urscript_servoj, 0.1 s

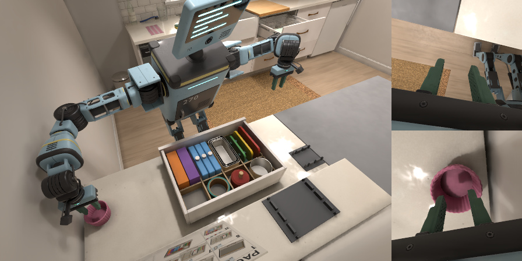R joints 104 95 -81 87 -89 88 0, 359 -658 86, 0 0 -100, -15 -99 0, 36. L joints 132 91 -83 136 107 -107 39, 300 390 196, 0 0 -100, -14 -99 0, 41. Torso joints 425. Base. Camera 825 -419 802, -60 32 -73, 52 85 -6
servoj([1.8110, 1.6581, -1.4114, 1.5162, -1.5487, 1.5443, 0.0050]) # right
rq_move(171) # right
servoj([2.2997, 1.5841, -1.4550, 2.3680, 1.8730, -1.8607, 0.6847]) # left
rq_move(161) # left
set_torso([0.425])
set_base([0.000, 0.000, 0.0000])

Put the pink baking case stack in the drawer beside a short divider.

servoj([1.8106, 1.6605, -1.4116, 1.5225, -1.5497, 1.5430, 0.0086]) # right
set_base([0.000, 0.000, -0.0001])
